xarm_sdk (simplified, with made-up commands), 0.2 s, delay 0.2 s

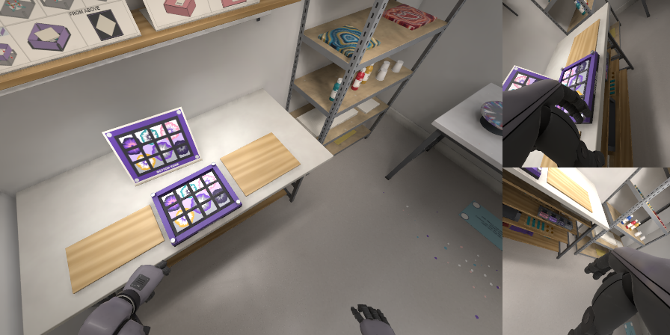R 213 -319 182, 0 -16 -99, 98 18 -3, 96, tips 15 -12 123, 26 105 124, 5 106 125, -16 106 122, -40 102 103. L 212 319 180, 0 16 -99, -98 18 3, 52, tips 15 -13 125, 24 -80 126, 5 -80 125, -11 -40 66, -27 -38 59. Base. Camera 228 14 956, 52 11 -85, 21 -98 0
right.set_servo_cartesian([213.4, -318.6, 181.6, -178.3, 9.1, 100.7])
right.set_gripper_position(850)
right.move_thumb(15.1, -12.1, 123.1)
right.move_index(25.9, 105.4, 124.4)
right.move_middle(5.0, 106.3, 125.3)
right.move_ring(-16.1, 106.2, 121.7)
right.move_little(-39.7, 102.0, 103.2)
left.set_servo_cartesian([212.2, 318.8, 180.2, 178.2, 9.0, -100.6])
left.set_gripper_position(461)
left.move_thumb(15.0, -13.3, 124.6)
left.move_index(23.5, -80.4, 125.5)
left.move_middle(5.0, -80.3, 125.4)
left.move_ring(-11.3, -40.2, 65.9)
left.move_little(-27.1, -37.8, 59.3)
base.move(0.0, 0.0, 0.0)

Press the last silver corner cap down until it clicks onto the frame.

finish()
